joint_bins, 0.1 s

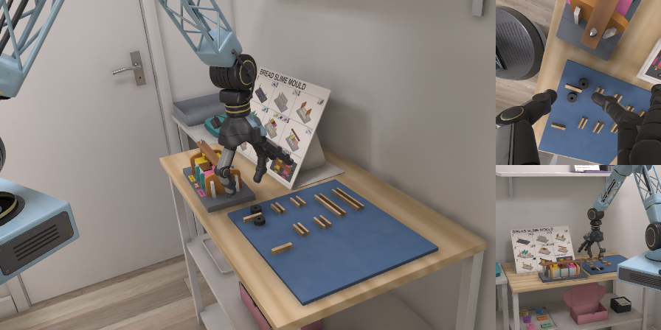R joints 38 33 22 118 -21 33 10, 595 -202 114, 0 0 -100, 98 -21 0, 63, tips 0 -52 176, 30 124 157, 0 35 178, -30 125 157. Torso joints 495. Camera -215 -858 633, 71 57 -42, 58 -81 -11

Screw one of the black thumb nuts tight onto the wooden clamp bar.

130 130 126 129 127 125 126 86 128 131 128 128 128 128 128 128 128 128 128 128 128
